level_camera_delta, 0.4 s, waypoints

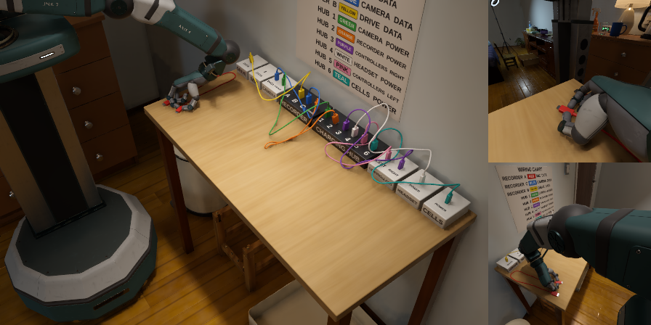R -246 900 1211, -24 78 -57, -92 0 39, 2, tips 19 33 106, 19 57 107, 7 43 67. Base. Camera 897, -3 68 73, 100 5 0

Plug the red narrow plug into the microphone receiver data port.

R495502494496503501498t499505498i500496499m500500498 B500500500
